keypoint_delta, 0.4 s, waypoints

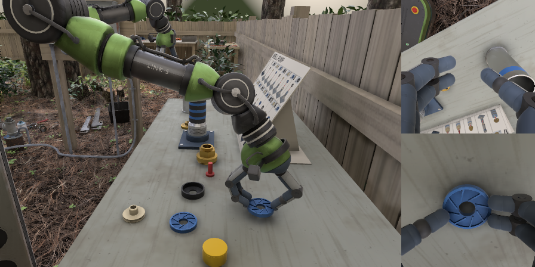R 124 345 469, 0 100 0, -93 0 36, 40, tips 0 -29 129, 12 28 131, -12 28 131. L -132 172 1129, 0 100 0, 57 0 82, 29, tips 0 24 145, 12 -23 147, -12 -23 146. Base. Camera 365, 0 37 93, 100 -1 0

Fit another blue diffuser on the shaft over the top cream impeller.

R503409617487499506514499495t500507497i500494498m500495498 L500500500502500504497500497t500501500i500499500m500499500 B500500500
